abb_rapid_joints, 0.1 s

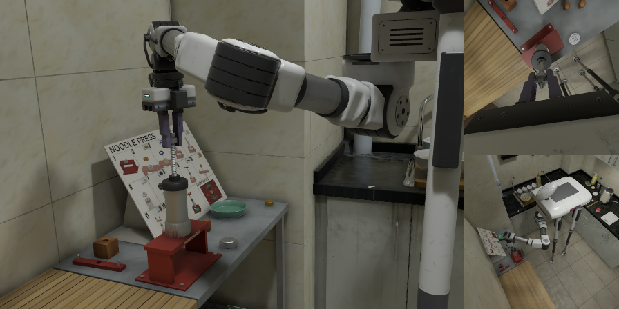R joints -71 103 75 113 72 98 -24, 660 87 307, 1 0 -100, -37 -93 0, 21. Torso joints 655. Base. Camera 126 920 501, 41 -88 -23, -91 -42 -4
MoveAbsJ [-70.7,102.9,74.5,113.3,72.1,98.2,-24.1], vmax, fine, tool0;
g_MoveTo 20.8;
Set_torso [655.1];
Set_base [0.0,0.0,0.0];

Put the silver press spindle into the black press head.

MoveAbsJ [-70.5,102.5,74.5,113.6,72.6,98.8,3.1], vmax, fine, tool0;
g_MoveTo 11.0;
